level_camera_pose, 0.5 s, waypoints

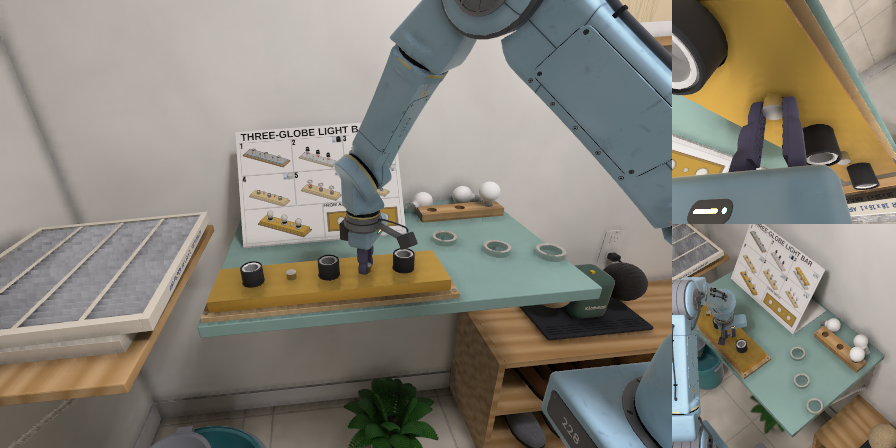R 33 378 586, -1 100 0, -43 -1 -90, 18. Camera 432, -3 43 90, 100 6 0
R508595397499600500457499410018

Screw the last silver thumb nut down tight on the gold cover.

R507595398499600500400499507000
